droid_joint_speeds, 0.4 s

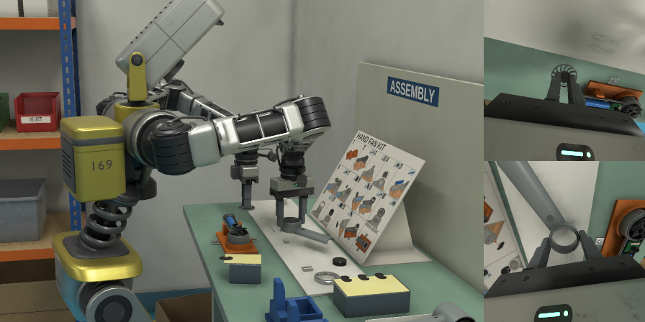R joints 101 10 -118 85 -75 65 -19, 456 -14 66, 0 1 -100, -100 3 0, 55. L joints 98 44 -113 108 -89 71 -132, 420 179 66, 0 -1 -100, -26 -97 1, 14. Torso joints 367. Base. Camera -391 -1391 604, 44 87 -23, 89 -45 1

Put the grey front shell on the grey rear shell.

[0.04, 0.11, 0.13, 0.33, -0.11, 0.07, -1.28, 0.54, 0.01, 0.00, 0.00, 0.00, 0.01, 0.01, 0.00, 0.92, -0.002, 0.000, 0.000, 0.000]
